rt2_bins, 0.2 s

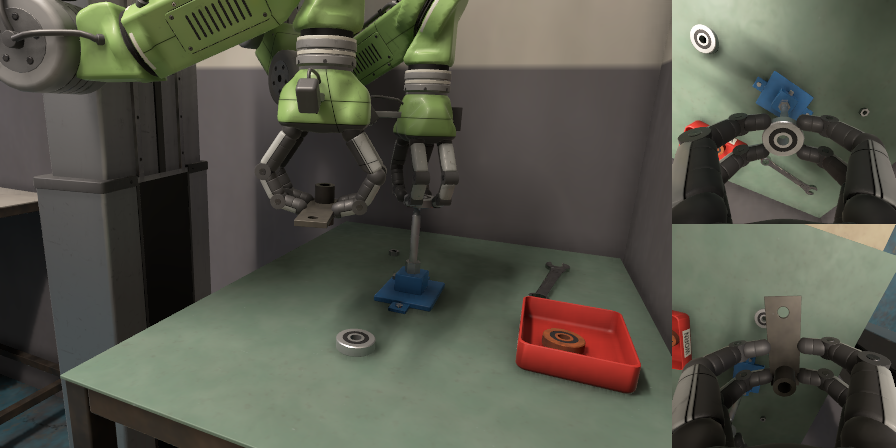R 246 -178 147, 0 0 -100, -99 -10 0, 25, tips 17 -20 130, 18 21 129, -18 21 129, -18 -20 130. L 338 -10 131, 0 0 -100, -37 93 0, 24, tips 18 20 130, 18 -21 130, -18 -23 131, -18 22 130. Base. Camera 373 -645 260, -22 94 -25, 97 24 3

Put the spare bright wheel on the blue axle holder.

0 128 128 128 128 128 128 235 128 128 128 128 128 128 128 128 128 128 128 128 127 129 124 128 128 128 235 128 128 128 128 128 128 128 128 128 128 128 128 128 128 128
